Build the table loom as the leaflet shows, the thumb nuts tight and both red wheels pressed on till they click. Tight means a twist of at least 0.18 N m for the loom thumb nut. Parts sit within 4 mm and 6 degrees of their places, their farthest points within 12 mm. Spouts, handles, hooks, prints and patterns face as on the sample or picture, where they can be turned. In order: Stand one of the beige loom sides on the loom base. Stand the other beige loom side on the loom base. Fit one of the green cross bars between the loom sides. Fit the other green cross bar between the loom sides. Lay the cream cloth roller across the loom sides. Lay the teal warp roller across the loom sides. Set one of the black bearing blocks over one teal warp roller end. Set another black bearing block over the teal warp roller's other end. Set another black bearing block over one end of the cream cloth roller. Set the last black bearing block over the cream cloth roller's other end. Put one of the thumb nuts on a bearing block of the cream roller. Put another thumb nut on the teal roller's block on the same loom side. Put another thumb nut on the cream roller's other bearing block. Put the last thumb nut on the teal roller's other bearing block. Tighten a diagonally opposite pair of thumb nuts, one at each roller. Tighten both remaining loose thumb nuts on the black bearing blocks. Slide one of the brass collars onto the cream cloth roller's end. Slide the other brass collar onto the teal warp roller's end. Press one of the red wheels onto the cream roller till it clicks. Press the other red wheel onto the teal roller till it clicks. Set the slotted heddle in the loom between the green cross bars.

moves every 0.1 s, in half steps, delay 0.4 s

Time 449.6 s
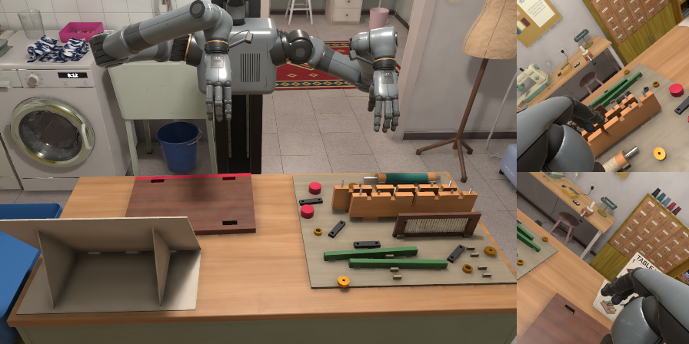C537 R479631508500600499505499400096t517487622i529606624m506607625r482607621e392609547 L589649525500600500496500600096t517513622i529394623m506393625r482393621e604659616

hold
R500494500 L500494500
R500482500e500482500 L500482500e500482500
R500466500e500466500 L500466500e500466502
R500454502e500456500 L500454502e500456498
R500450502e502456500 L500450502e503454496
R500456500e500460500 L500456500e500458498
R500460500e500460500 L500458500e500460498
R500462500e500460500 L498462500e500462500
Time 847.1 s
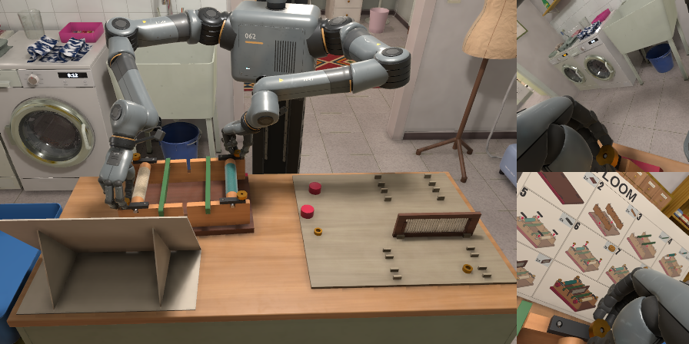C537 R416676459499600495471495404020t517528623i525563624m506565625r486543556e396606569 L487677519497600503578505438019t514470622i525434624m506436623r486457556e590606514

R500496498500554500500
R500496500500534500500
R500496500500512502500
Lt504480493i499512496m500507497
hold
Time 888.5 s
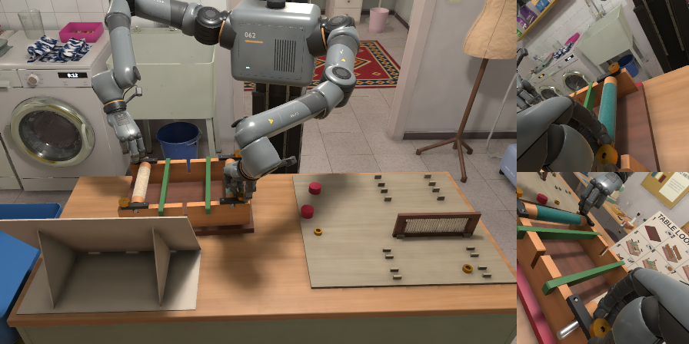C537 R411676511503600495554495416020t517528623i525564625m506565625r486543556e390590612 L492677467497600504554505416020t517471623i525433624m506435624r487458557e554619513

R502496500502484502500t500499500i500502500m500502500 L502494502500484500500t500502500i500498500m500498500
R502496500502468500500t500499500i500503500m500503500 L501494504500458500500t500502500i500498500m500498500e575502493
R500496500500446500500t500497500i500504500m500504500 L501496504500426500500t500503500i500496500m500496500
R498496500500432500500t501495500i501506500m500505500r500498504e496512448 L503500505500406500500t501503500i500498500
R498500500500428500500r500499505 L501500504500398500500t501503500
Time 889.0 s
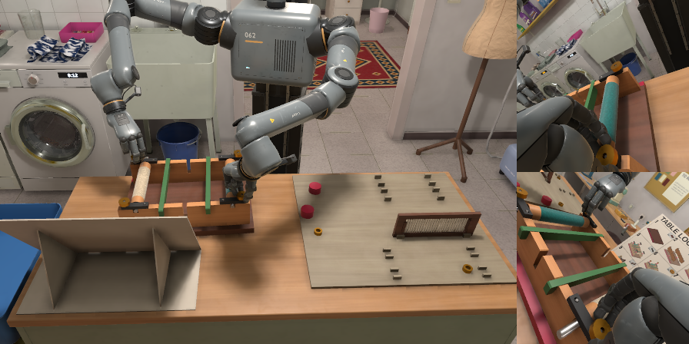C537 R411675511502600495558495419024t516525623i525565625m506566625r486543556e389590611 L492677467498600504558504419024t517473624i525432624m506434624r487458557e555620513

R498500500500432500500t500499500m500502500r500499505 L499500504500400500500t500502500m500498500r500501503
R496502501500438498500r500499506 L497500504500410502500m500498500r500501505
R494500501500442500500t500501500r500499505 L498498502500418502500t499501500r500502506
R496502499502444500500r500499504 L498500500500420502500r500501506e532502513
R498500498502446500500r500500502e511512447 L498500500500420502500i500499500r500500505
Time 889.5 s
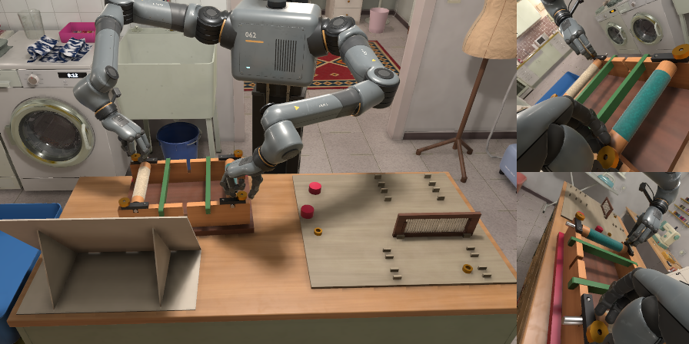C537 R411675510504600497592496461035t517521623i526572625m506572625r487541560e389593601 L492677468498600501598502482031t518477624i526429624m506430624r487458557e583620514

R500500498500444502500 L500500500500418502500
R498498498500436502500r500500501 L500500498500408502500
R498500500502430500500 L500502500500398500500r500500501
R498500498502428500500 L498500500498392500500
R499502496500426500500e522510449 L496500499498390498500
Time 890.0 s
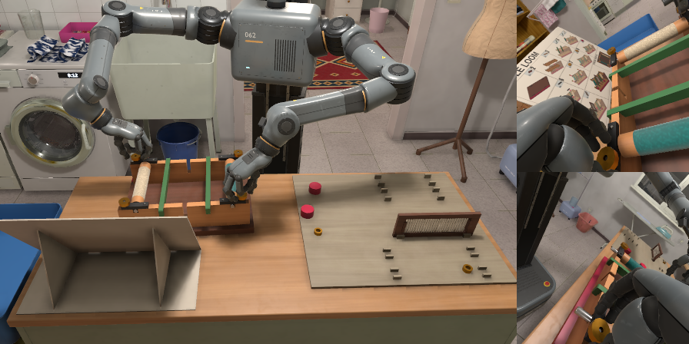C537 R410675511505600500599496515034t517522623i526572625m506572625r487540566e390598586 L492676468497600499582503557033t517478624i526428624m506428624r487460565e596619518

R499502496500424502500 L498504500500390498500
R498504498500430502500 L498506498498398498500
R500502498500458500500 L500504500498438498500e433510497
R502500500 L500500502500478498500
R502498502500498502500
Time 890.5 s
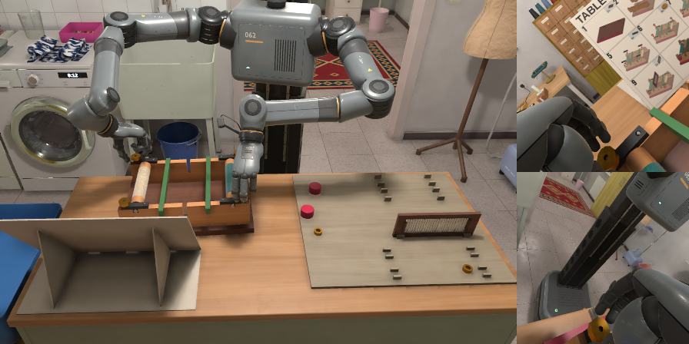C537 R409675510503600502567496574034t517522623i526572625m506572625r487540567e395602572 L491677468499600497499503600034t517478624i526428624m506428624r487460567e584629516

hold
hold
R500502500502502500500t500503500i500497500m500497500 L500502500500502498500t500497500i500502500m500502500
R500502500502506500500t500505500i500495500m500495500 L500502502500506498500t500495500i499507500m500505500
R502500500500514500500m500495500 L502500502500514500500i499509500
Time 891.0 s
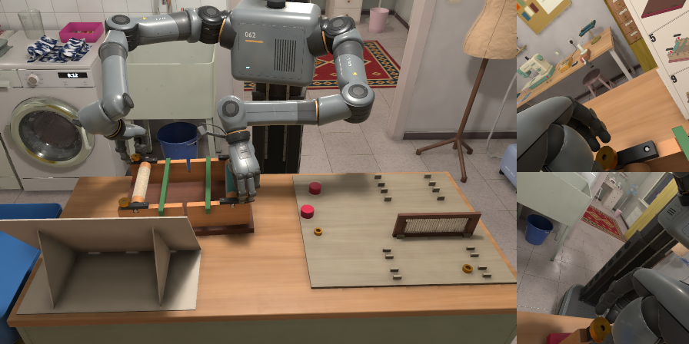C537 R409676510502600503545497589034t517522623i526572625m506572625r487540567e397603568 L491677468501600496461504592034t517478624i526428624m506428624r487460567e570633515

R502498502500524500500t500504500i500495500m500495500 L502498502500526500500t500496500i500504500m500505500
R502498502500544500500t500504500i500495500m500500499e490494518 L502498502500558500500t500496500i500504500m500505500
R500500502498564500500m500501500 L502500500502590500500t500499500i500501500m500501500
R502500502498572500500t500501500i500499500m500498500 L504498501502604500500t500495498i500503499m500501499r500500498e595472513
R502500502500574500500t501505499i500497499m500494499r500500498 L504498501502608502500t501490497i500505498m500503498r500500497
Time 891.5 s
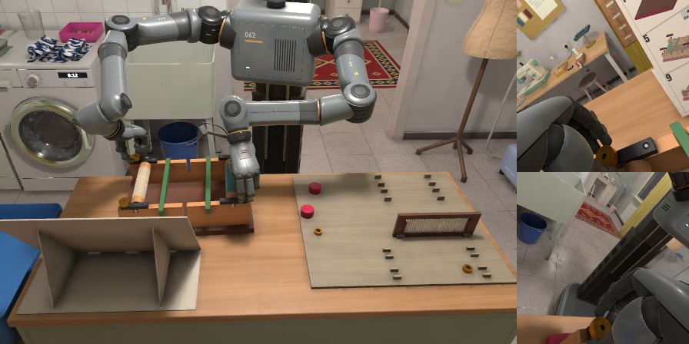C537 R409676510502600504552496585026t517526623i525568625m506569625r487540567e397604568 L491677468502600496469504595024t517474624i525434625m506432624r487460567e571632515

R502500502500574500500t501509497i500495498m500493498r500500497e481480553 L502498498502608502500t500489497m500504498e567460513
R502500502500572500500t501508498i500496499m500496499 L500498498500606502500t500489497i499507498m500505498r500500497e542442504
R502500502500564500500t501509498i500496499m500496499r500500497 L500496500500596502500r500500497
R502500502498558500500r500500497 L500496500502584502500m500505499
R502500502498554500500t501510498i500495499m500495499 L500496500502576502500i500506499r500500497
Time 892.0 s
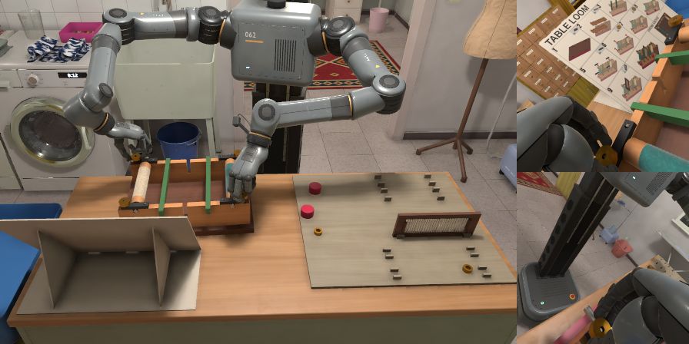C537 R410676511503600502592496539022t517528624i525565625m506567625r487540566e393602578 L492677469499600498553502585021t517472623i525435624m506434624r487460564e591627517

R504500501500552500500r500500497 L500496500500576502500
R504500501500552500500 L500496500500576500500e457534489
R504500501498556500500 L500498500502582500500r500499498
R504498501498564500500t502509498i500497499m500496498r500501497 L502500500502596500500
R504500501500568500500t502511497i500497499 L502500500500600500500
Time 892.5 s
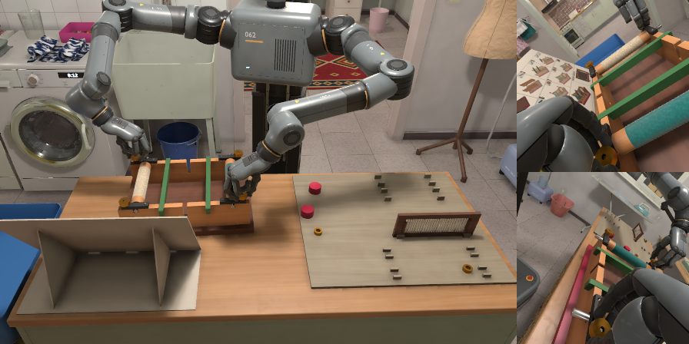C537 R410676511504600499598496481021t517528623i525565625m506566625r487540562e389596592 L492677468497600500598503518021t517472623i525435624m506434624r487460560e594615516

R502502500500562500500t502512497i500496499m500495498 L500500498500592500500r500499498
R502502500500556500500t502513496r500501499 L501500496500584500500
R502500500500538500500i500495499 L501500496500558498500
R502500500498516500500r500501499 L500500498
Rt502511497r500501499 L500500500498504498500
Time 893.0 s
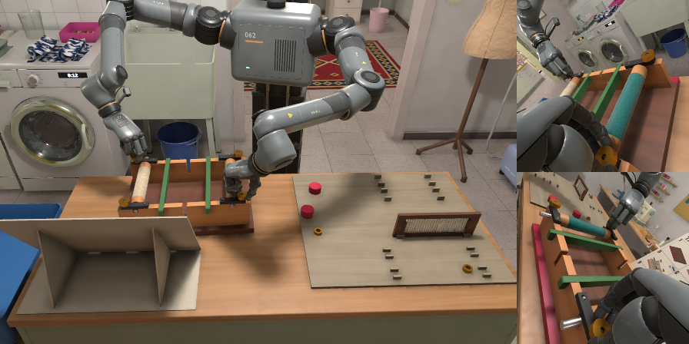C537 R410676511503600497571496430021t517528623i525564624m506565625r487541558e389591606 L492677468497600503579504438021t517472623i525435624m506435624r487459558e574622512

Rt501509498i500496499m500496499
Rt501509498 Lt501490498i500505499r500499500
R502500500500498500500t501504499i500499499m500498499 Lt500496499i500502499m500502499
Rt500501500i500501500m500501500 L502500498500496500500t500501500i500499500m500499500r500501500
R502498500500492502500t500499500i500501500 L502498498500490500500t500501500r500501500
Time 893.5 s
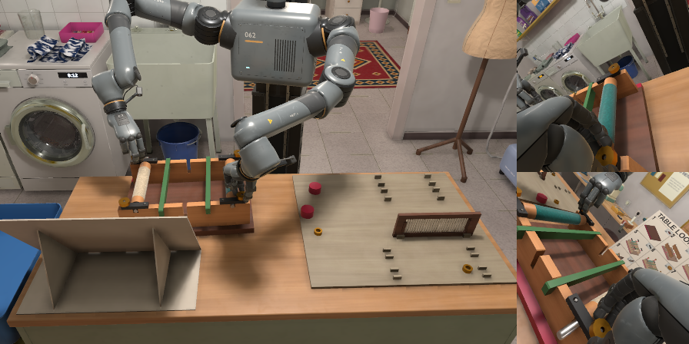C537 R411676511503600496553495416021t517528623i525564625m506565625r486543556e390590612 L492677468498600504554505416021t517472623i525435624m506435624r487458556e553619513

R502496500500484502500t500499500i500502500m500502500 L502496500500484500500t500502500i500498500m500498500
R502496500502468500500t500498500i500503500m500502500 L502494502498458500500t500502500i500498500m500498500e577504493
R500496500502446500500t500497500i500504500m500504500 L501496504498426500500t500504500i500496500m500496500
R500496500500432500500t500496500i501505500m500505500r500499505 L503500505500406500500
R498498500500428498500e498516440 L501500504500398502500t500502500i500496500m500497500r500500503e623494517
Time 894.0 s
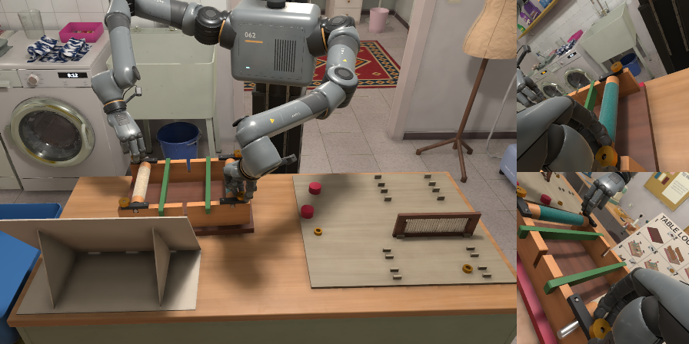C537 R411676511502600495557495418024t517526623i525565624m506567625r486543556e389590612 L492677468498600504558504419024t517474623i525434625m506433624r487458556e555620513

R496500499500432498500i500503500m500502500r500500506 L497498504500402502500t500501500r500501505
R496500499500438500500r500499505 L497498504500412502500t500501500r500501505
R496502501500444500500r500499505 L498498502500420502500r500501506
R496502499502446500500 L498498500500422502500r500500505e532502513
R498500500502448500500r500499502 L500500500500422502500r500500504
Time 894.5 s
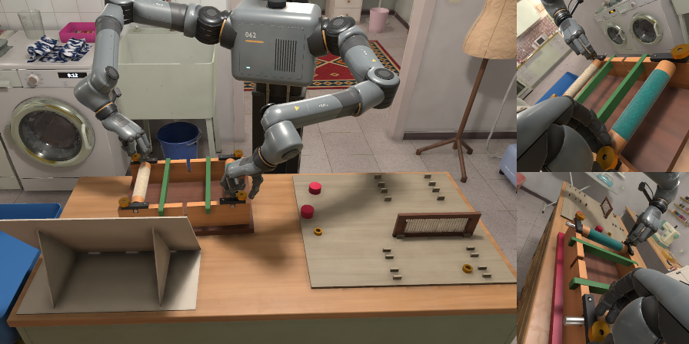C537 R411675511504600498592495460033t517522623i526571624m506572625r487542560e389593601 L493677468498600501598503481032t517477623i526429625m506429625r487459558e583620514

R498500498500446502500 L500502500500422500500
R498500498500440502500 L500500498500412500500r500500501
R498500498502432500500e520512443 L498502500498400500500r500500501
R496500497502426500500 L498500500498392500500
R497500495500424500500 L498500500498390500500
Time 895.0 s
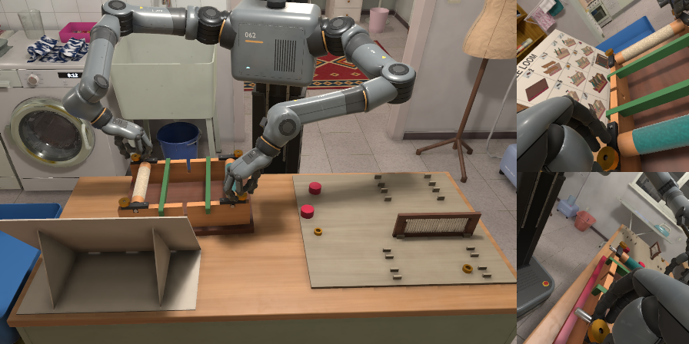C537 R410675511504600500599496513034t516522623i526572624m506572625r487541566e390598587 L492677469497600499584503554033t516478623i526428625m506428624r487460566e596619518

R500502498500426500500 L498504500498390500500e405526485
R500504498500428502500 L498506500500394498500
R500502498500450502500 L498502500500428498500
hold
L502500500500494498500
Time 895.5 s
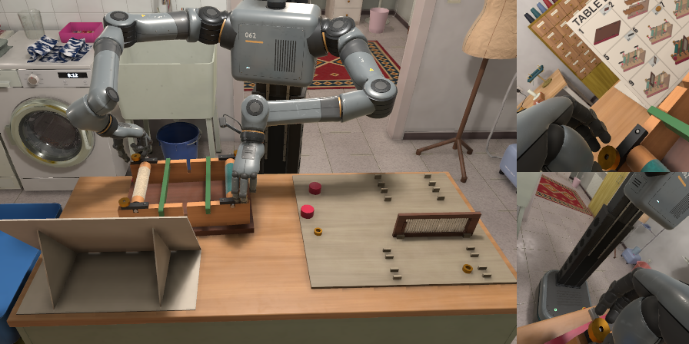C537 R409675510503600503569496572034t516522623i526572624m506572625r487540566e395602573 L492677468499600497503503600033t517478623i526428625m506428624r487460567e585629516

hold
L502500502500500498500
hold
Rt500504500i500496500m500495499 L498502500t500497500i500504500m500504500
R500502500502502500500 L498502500500504500500t500496500m500505500
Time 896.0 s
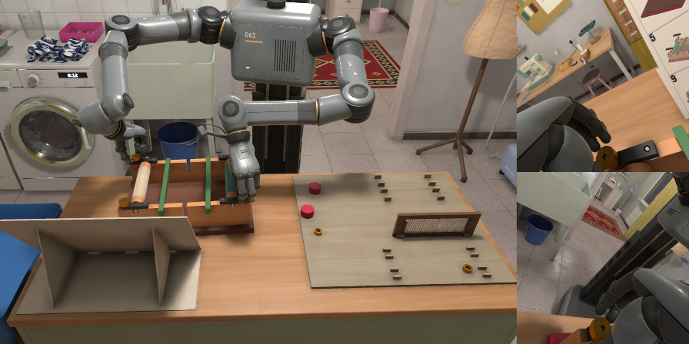C537 R409676510502600503546497589034t516522623i526572624m506572625r487540566e397603568 L492677468501600496461504592033t517478623i526428625m506428624r487460567e570632515

R500502500502506500500t500504500i500496500m500495500 L500500502500508500500i500505500m500505500
R500500502500514500500t500504500i500496500m500496500e497496504 L502500502500514500500t500497500i500505500m500505500
R500498502498530500500i500496500m500501500 L502500500500534500500t500497500i500505500m500504500
R500500502500552500500t500503500i500496500 L502500500500570500500i500499500
R502500502500568500500t500499500i500501500m500499500e483490533 L502498502502596500500t501500500i500501500m500501500e590476508
